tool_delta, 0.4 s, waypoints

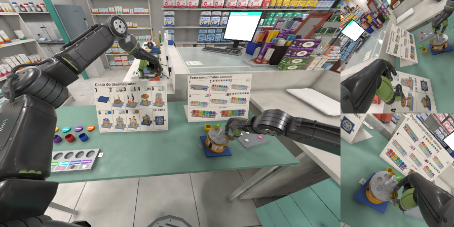R 285 437 342, 0 100 0, -7 0 100, 8, tips 10 30 124, 20 61 126, 7 45 69, -10 41 63, -22 40 56. L -88 230 522, 0 100 0, -87 0 -49, 16, tips 17 -25 107, 17 -69 108, 7 -44 74, -10 -41 66, -21 -39 60. Base. Camera 551, 0 65 76, 100 0 0

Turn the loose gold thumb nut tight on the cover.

R500500500500500498505t506495500i496505500m500500500r500500500l501500499 L500500500500500501501t499500500i500501500m500500499r500500500l500500500 B500500500
